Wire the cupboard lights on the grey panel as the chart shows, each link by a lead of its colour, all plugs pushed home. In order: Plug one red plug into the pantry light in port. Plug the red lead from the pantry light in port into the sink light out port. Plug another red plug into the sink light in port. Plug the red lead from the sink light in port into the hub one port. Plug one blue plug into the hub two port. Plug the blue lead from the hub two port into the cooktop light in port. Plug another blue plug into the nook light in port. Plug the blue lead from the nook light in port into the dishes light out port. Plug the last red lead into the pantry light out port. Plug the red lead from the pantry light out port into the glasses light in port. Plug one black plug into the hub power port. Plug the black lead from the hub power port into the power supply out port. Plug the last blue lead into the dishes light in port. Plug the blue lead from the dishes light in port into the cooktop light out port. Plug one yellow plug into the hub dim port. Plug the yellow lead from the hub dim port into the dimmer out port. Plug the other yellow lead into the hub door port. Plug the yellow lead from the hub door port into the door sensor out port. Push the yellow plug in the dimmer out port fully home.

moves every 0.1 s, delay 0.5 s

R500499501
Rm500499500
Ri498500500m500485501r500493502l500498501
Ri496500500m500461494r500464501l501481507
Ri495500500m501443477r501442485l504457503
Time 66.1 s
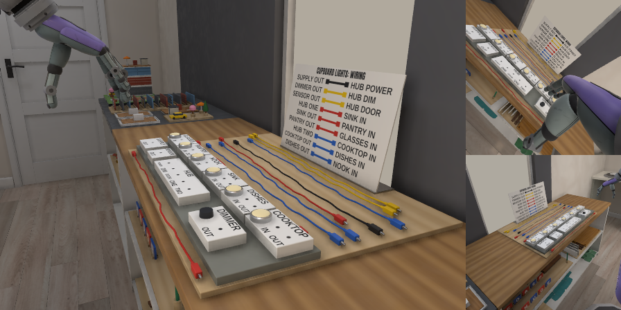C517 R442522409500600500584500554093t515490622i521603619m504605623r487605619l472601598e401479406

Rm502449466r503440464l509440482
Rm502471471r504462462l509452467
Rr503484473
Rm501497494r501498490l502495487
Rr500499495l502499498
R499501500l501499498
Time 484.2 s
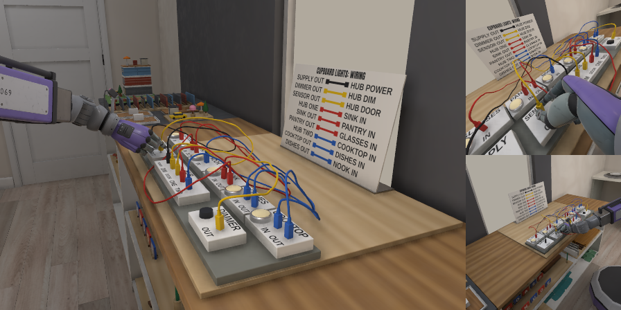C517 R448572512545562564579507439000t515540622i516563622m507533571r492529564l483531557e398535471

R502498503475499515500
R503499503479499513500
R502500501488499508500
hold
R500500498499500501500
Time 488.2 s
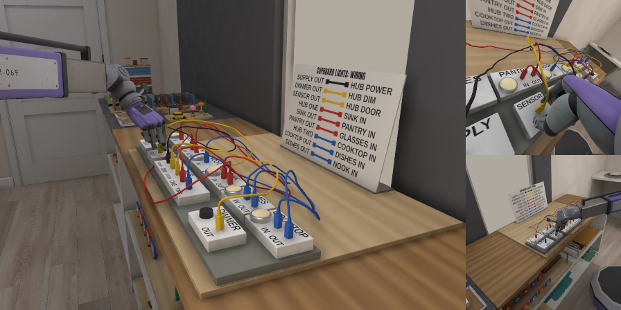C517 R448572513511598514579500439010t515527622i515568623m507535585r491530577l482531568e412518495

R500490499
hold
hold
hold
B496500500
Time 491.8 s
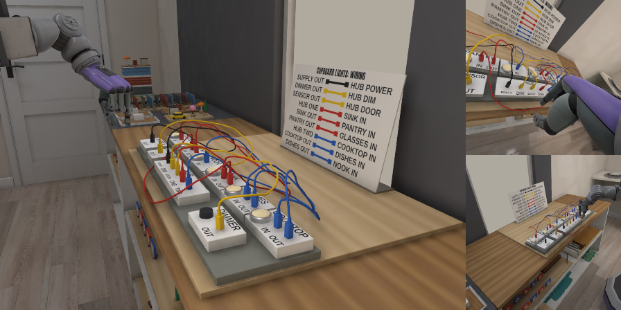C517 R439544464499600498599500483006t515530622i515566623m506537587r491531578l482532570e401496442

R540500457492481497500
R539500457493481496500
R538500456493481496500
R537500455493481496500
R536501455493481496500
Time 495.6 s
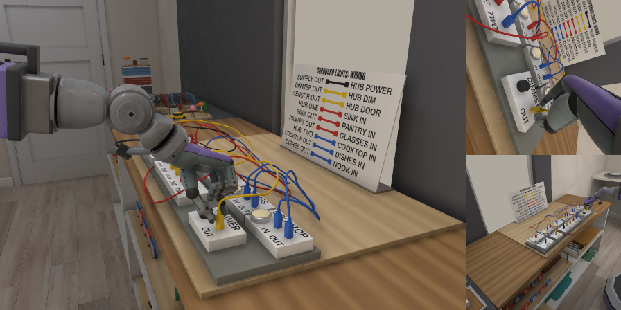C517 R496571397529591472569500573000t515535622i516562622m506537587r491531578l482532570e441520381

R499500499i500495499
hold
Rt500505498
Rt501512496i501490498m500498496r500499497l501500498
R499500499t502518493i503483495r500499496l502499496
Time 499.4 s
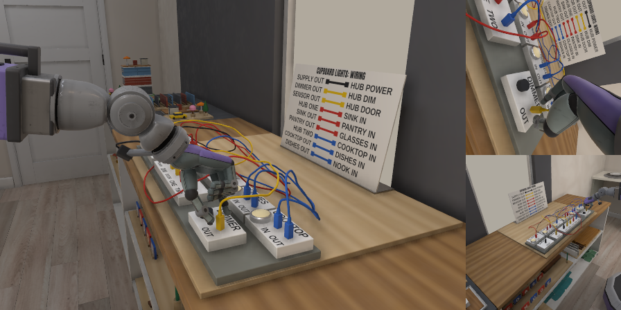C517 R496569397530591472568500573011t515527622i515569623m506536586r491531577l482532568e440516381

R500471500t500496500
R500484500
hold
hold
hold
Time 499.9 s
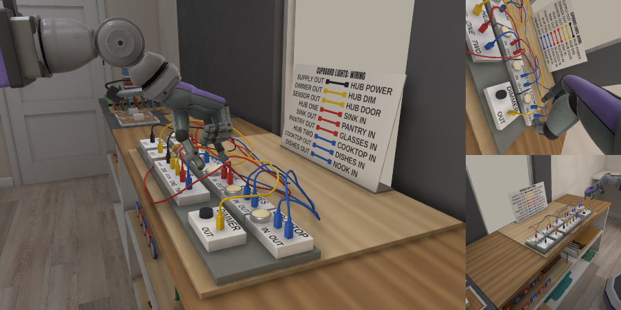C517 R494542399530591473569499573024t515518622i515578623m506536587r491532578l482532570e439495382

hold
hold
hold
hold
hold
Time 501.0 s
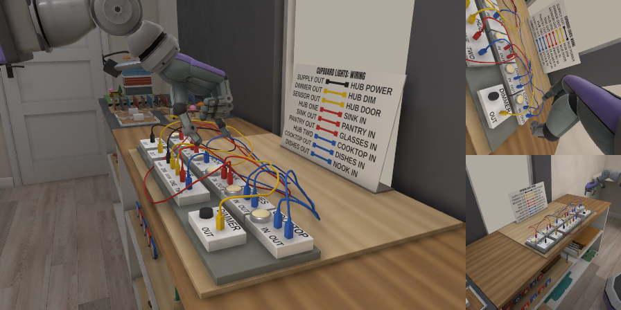C517 R494536399530591472569500573027t515516622i515580623m506536587r491532578l482532570e439492382

done
